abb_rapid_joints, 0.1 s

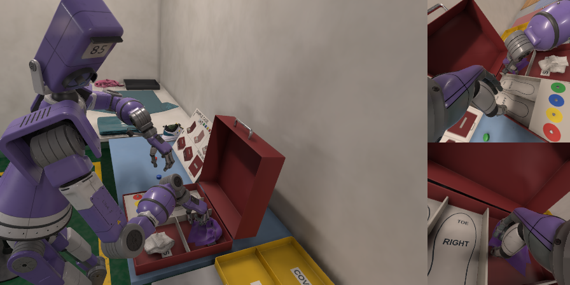R joints 40 20 -50 99 -8 -86 72, 476 -91 22, 5 -1 -100, 92 -38 5, 23, tips 14 22 125, 24 61 126, 6 61 125, -10 40 66. L joints 75 60 -73 139 48 -65 40, 362 98 194, 0 0 -100, -77 64 0, 34, tips 15 -22 124, 24 -71 125, 7 -72 125, -10 -40 66. Torso joints 494. Base. Camera 137 -867 806, 39 81 -44, 92 -39 10
T_ROB_R: MoveAbsJ [39.7,19.6,-49.9,99.1,-7.9,-85.6,71.6], vmax, fine, tool0;
T_ROB_R: g_MoveTo 23.4;
T_ROB_R: Set_thumb [14.2,22.1,125.2];
T_ROB_R: Set_index [23.8,60.5,125.6];
T_ROB_R: Set_middle [6.3,60.6,125.4];
T_ROB_R: Set_ring [-9.8,39.8,66.1];
T_ROB_L: MoveAbsJ [75.0,60.1,-72.9,139.1,48.4,-64.8,40.4], vmax, fine, tool0;
T_ROB_L: g_MoveTo 33.9;
T_ROB_L: Set_thumb [15.0,-22.4,124.2];
T_ROB_L: Set_index [23.7,-71.1,125.1];
T_ROB_L: Set_middle [6.6,-71.5,125.1];
T_ROB_L: Set_ring [-10.2,-40.2,66.3];
Set_torso [494.2];
Set_base [0.0,0.0,0.0];

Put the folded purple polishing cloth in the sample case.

T_ROB_R: MoveAbsJ [40.1,19.5,-49.7,97.9,-8.1,-84.7,71.5], vmax, fine, tool0;
T_ROB_R: g_MoveTo 8.8;
T_ROB_R: Set_thumb [15.2,32.1,124.2];
T_ROB_R: Set_index [23.8,54.5,125.6];
T_ROB_R: Set_middle [6.3,55.6,125.4];
T_ROB_R: Set_ring [-9.8,40.1,65.6];
T_ROB_L: MoveAbsJ [75.1,60.0,-72.9,139.0,48.4,-64.8,40.4], vmax, fine, tool0;
T_ROB_L: g_MoveTo 33.6;
T_ROB_L: Set_thumb [15.2,-22.1,124.4];
T_ROB_L: Set_index [23.8,-70.6,125.6];
T_ROB_L: Set_middle [6.7,-71.5,125.1];
T_ROB_L: Set_ring [-10.2,-40.2,66.4];
Set_base [0.0,0.2,0.0];
